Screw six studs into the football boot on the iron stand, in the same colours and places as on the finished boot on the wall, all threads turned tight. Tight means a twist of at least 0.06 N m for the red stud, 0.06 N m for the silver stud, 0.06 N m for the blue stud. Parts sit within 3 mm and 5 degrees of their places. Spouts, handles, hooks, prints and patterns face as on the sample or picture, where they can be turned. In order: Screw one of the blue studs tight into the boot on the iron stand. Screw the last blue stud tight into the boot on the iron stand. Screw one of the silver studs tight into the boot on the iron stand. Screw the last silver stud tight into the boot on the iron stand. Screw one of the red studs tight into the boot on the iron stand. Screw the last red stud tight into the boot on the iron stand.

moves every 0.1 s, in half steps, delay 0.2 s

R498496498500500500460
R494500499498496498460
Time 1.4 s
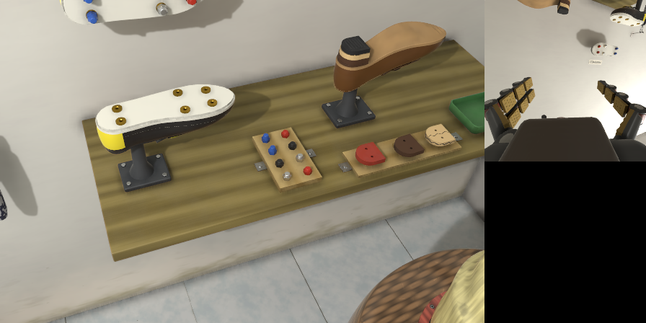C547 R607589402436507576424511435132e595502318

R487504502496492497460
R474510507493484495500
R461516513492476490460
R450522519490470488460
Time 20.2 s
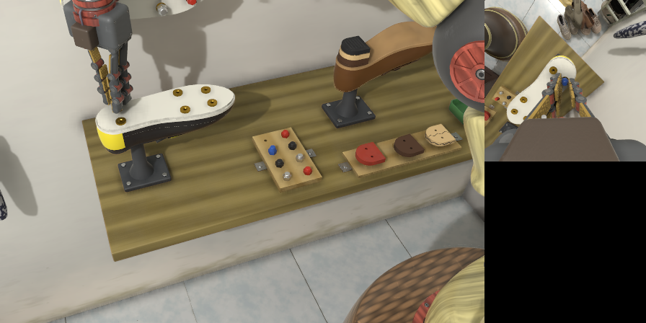C547 R448652424500600500409500541015e519534363

R504496499500534500497
R504496499500574500500
R504496499500604500500
R505496497498614500500
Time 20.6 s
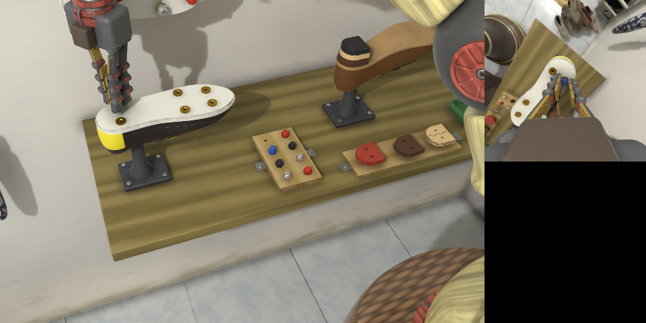C547 R448652424500600500416500555015e519534363

R505496497498616500500
R505496497498618500500
R505496497500618500500
R505496497500618502500
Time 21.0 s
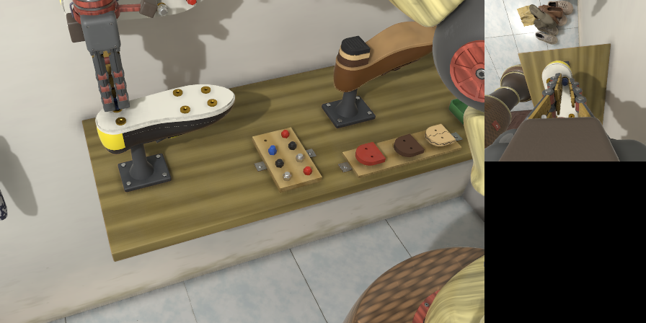C547 R448652425500600500491500600015e519534363

R504496499498618502500
R502496498498620500500
R502496498498620500500
R502496498500618500500
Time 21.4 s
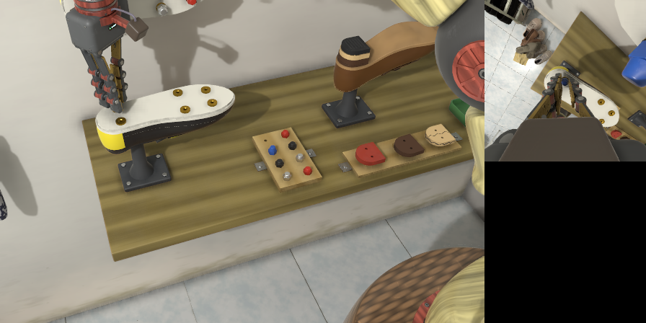C547 R448652424500600500568500573015e519534363

R502496498500618502500
R502496498500618502500
R502496498500618502500
R502496500498618502500
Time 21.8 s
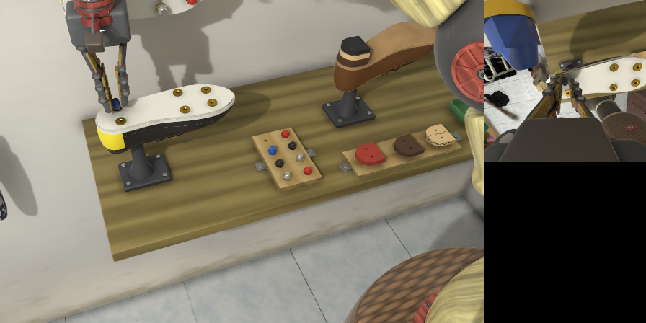C547 R448652424500600500600500499015e519534363

R502496500498618502500
R502496500500618500500
R502496500500618500500
R502496500500616500500
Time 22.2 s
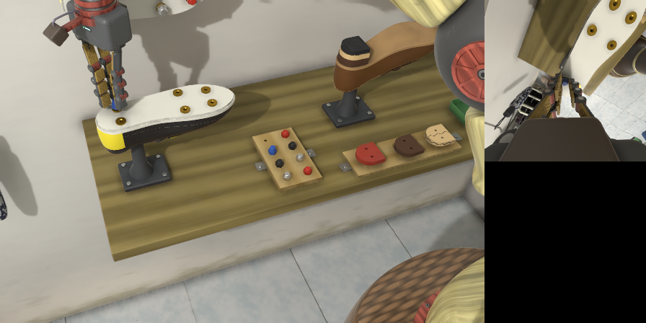C547 R448652424500600499574500433015e519534363

R504496501500592500500
R504496501500560500500
R504496501500540500500
R504496501502536500500
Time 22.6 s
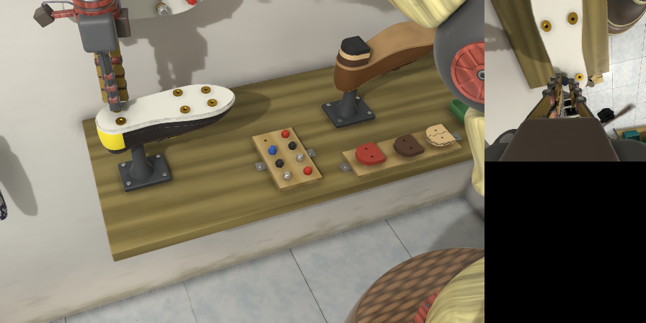C547 R448652424500600500512499401015e519534363

R504496501502536500500
R504496501500534500500
R504496501500522500500
hold
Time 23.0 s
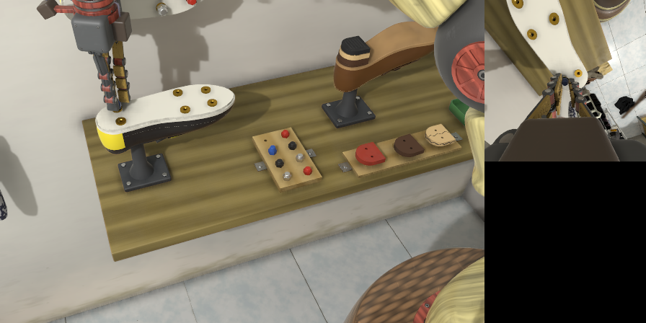C547 R448652424500600500485500401015e519534363

R504496501502502500500
hold
hold
R504496501500498500508
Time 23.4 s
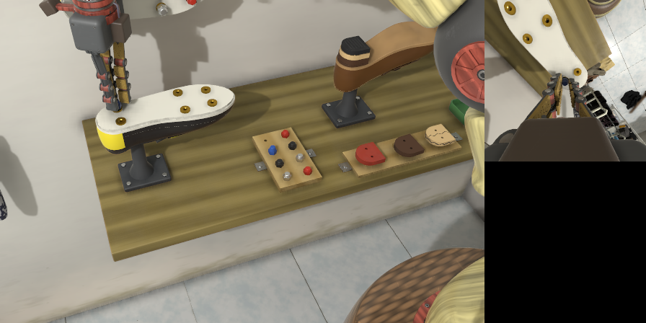C547 R448652424500600500478500403015e519534363

hold
hold
hold
hold
hold
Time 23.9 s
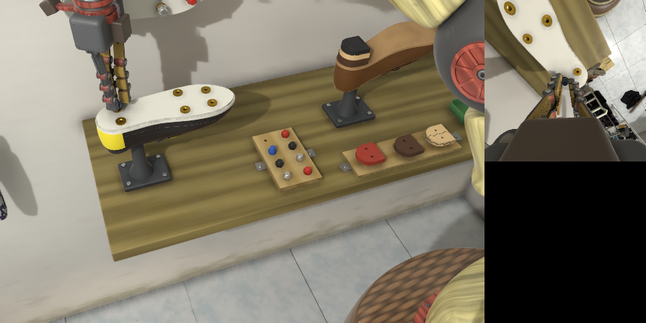C547 R448652424500600500478500402015e519534363

R504496499500496500500
R503496496500466500500
R502496498502426500500
R502496498502398500500
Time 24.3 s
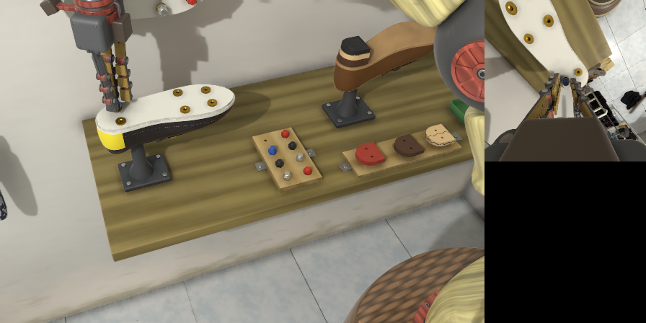C547 R448653425500600500481500402023e519534363

R504496499500386500500
R504496499500382500500
R502498498500382500500
R502496498500382500500
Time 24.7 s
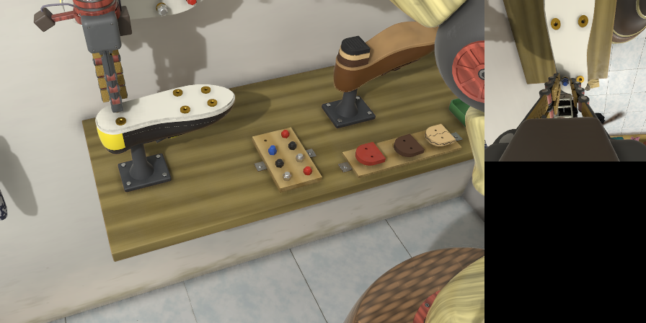C547 R448652424500600500541500409023e519534363

R502496498500382500500
R504496501502382500500
R504496499502382500500
R504496499500382500500
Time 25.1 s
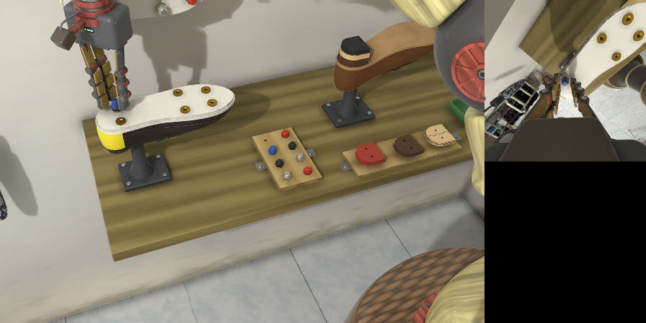C547 R448653424500600500595500469023e519534363

R502496498500382500500
R502498498500382500500
R502496498500382500500
R502496498500382500500
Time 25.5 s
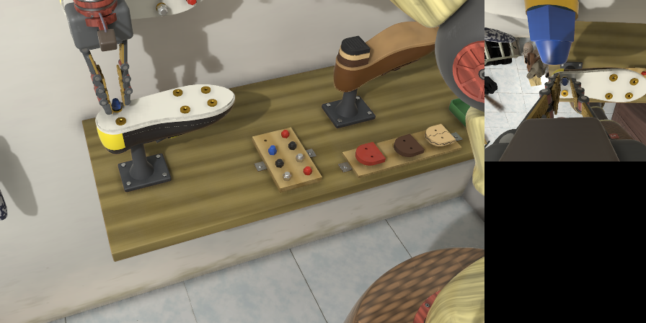C547 R448653424500600500587500549023e519534363

R504496499502382500500
R504496499502382500500
R502496498502382500500
R502496500500382500500
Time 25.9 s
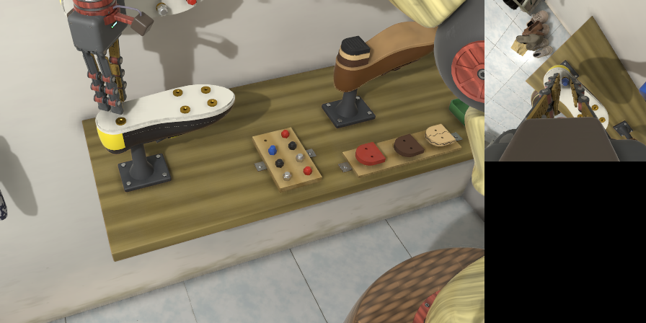C547 R449653424500600500511500599023e519534363

R502496498500382500500
R502496498500386500500
R504496499502392500500
R504496499502426500500
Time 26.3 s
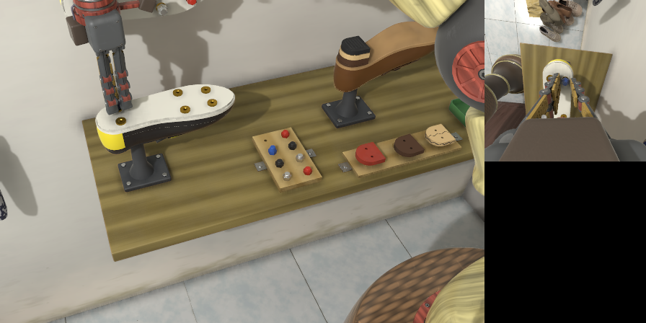C547 R448653424500600500434500575023e519534363

R504496499500468500500
R502496498500494500500
hold
R502496498500500500489
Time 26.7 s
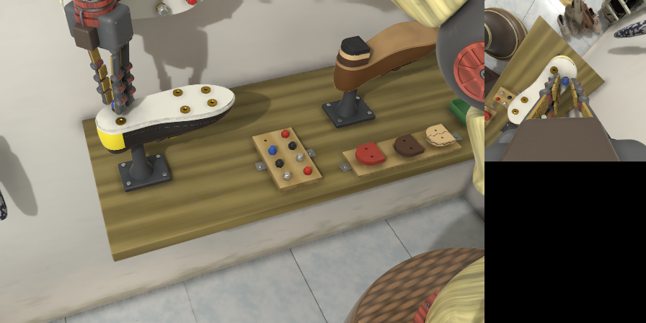C547 R449652424500600500409500541023e519534363

hold
hold
hold
hold
hold
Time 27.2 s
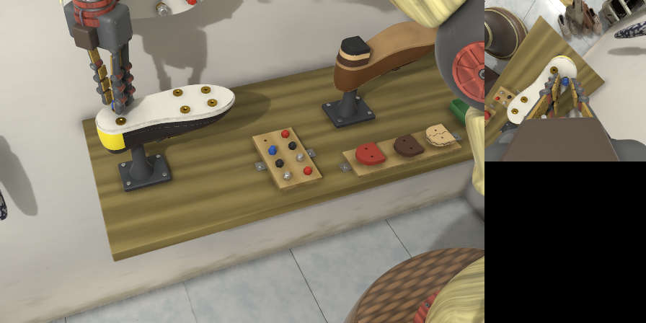C547 R448652424500600500409500541018e519534363

R507496497500504500500
R505496497500534500500
R505496497500574500500
R505496497500602500500
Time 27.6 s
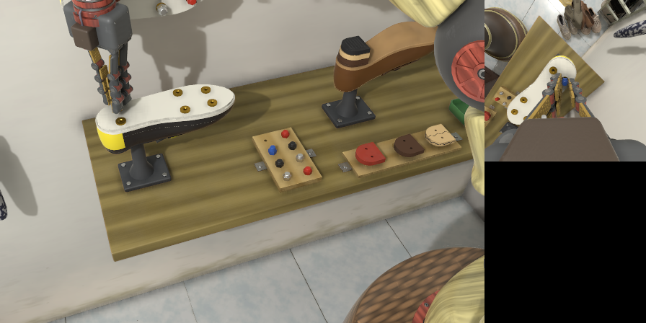C547 R448653424500600500413500549015e519534363

R505496497498614500500
R505496497498618502500
R505496497498620502500
R505496497498620500500
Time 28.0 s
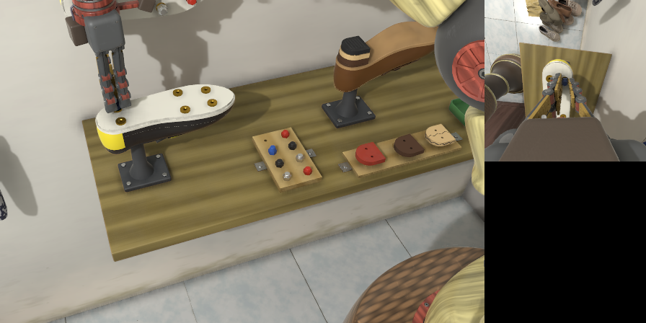C547 R448653425500600500470500595015e519534363

R505496497498620500500
R503496496498620500500
R503496496498620500500
R502496498498618502500
